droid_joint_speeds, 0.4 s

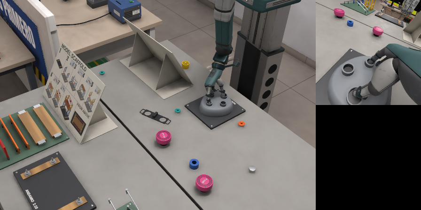R joints -35 84 115 -61 36, 373 256 69, -6 39 -92, 99 12 -2, 49, tips 15 3 125, 16 90 126, 6 45 63. Torso joints 923. Base. Camera 1303 1375 1269, -36 -66 -66, -88 48 0

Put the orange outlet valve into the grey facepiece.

[0.01, -0.15, 0.16, -0.04, 0.00, 0.48, 0.000, -0.003, 0.000, 0.000, 0.000, 0.000, 0.000, -0.003, 0.011, 0.000, 0.000, 0.000, 0.000]
